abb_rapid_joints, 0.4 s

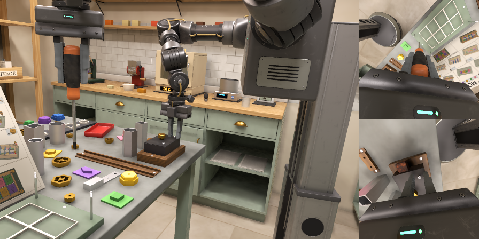R joints 91 10 -120 124 -64 -15 126, 357 -107 80, 0 0 -100, -96 27 0, 24. L joints 134 51 -129 113 -78 23 77, 460 400 329, 0 0 -100, 93 37 0, 29. Torso joints 873. Base. Camera 161 867 388, 18 -95 -24, -98 -20 7
T_ROB_R: MoveAbsJ [90.8,9.8,-119.6,124.2,-64.2,-15.2,126.2], vmax, fine, tool0;
T_ROB_R: g_MoveTo 23.6;
T_ROB_L: MoveAbsJ [134.3,51.3,-129.0,113.3,-77.9,22.9,76.6], vmax, fine, tool0;
T_ROB_L: g_MoveTo 28.9;
Set_torso [872.9];
Set_base [0.0,0.0,0.0];

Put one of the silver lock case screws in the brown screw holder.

T_ROB_R: MoveAbsJ [90.8,9.8,-119.7,124.3,-64.3,-15.6,126.4], vmax, fine, tool0;
T_ROB_R: g_MoveTo 8.9;
T_ROB_L: MoveAbsJ [134.3,51.2,-129.0,113.3,-77.9,23.0,76.7], vmax, fine, tool0;
T_ROB_L: g_MoveTo 0.2;
Set_base [-0.1,0.0,0.0];
